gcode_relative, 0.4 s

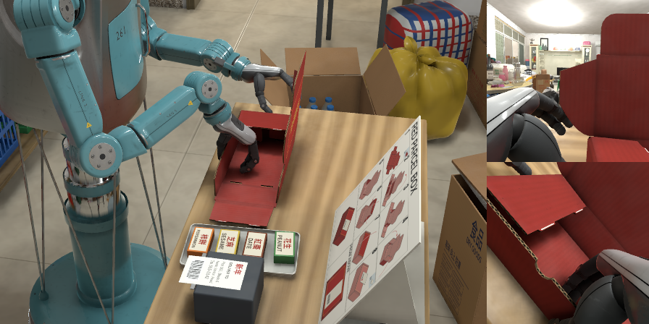R 397 -67 22, -18 -3 -98, 97 14 -19, 32, tips 15 23 124, 21 70 126, 4 70 126. L 483 119 88, 49 -62 -62, -87 -36 -33, 56, tips 15 -11 124, 21 -82 125, 4 -82 125. Base. Camera 711 -1530 1020, -16 82 -55, 98 19 0

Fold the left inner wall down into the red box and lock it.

T1 G91 G1 X0.0 Y0.0 Z0.0 A0.0 B0.0 C0.0 S39.2
T1 M100 (index) 1.1 0.2 -0.4
T2 G91 G1 X-0.8 Y-1.7 Z-1.1 A2.4 B0.0 C5.6 S47.0
T2 M100 (thumb) -19.1 -27.4 2.4
T2 M100 (index) 0.0 8.5 -1.0
T2 M100 (middle) 0.0 3.0 -1.0
